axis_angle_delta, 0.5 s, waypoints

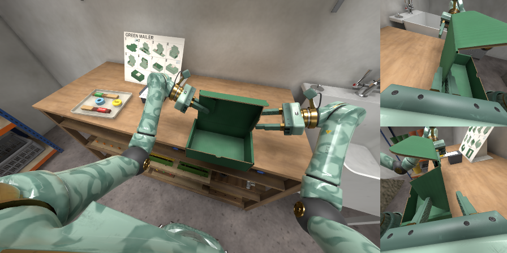R 558 -130 949, 5 92 -39, 100 -4 5, 60. L 555 70 949, 3 -91 -41, -100 -2 -1, 8. Base. Head 17 50. Camera 170 23 1296, 61 19 -77, 29 -96 0

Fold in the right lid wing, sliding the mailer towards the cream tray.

right position: 1.0 4.7 0.4; rotation: -0.01 0.02 1.00 6.9; gripper: 3.2
left position: -0.1 -0.2 0.1; rotation: 0.27 -0.11 0.96 0.3; gripper: 0.5
base: 0.0 0.0 0.0
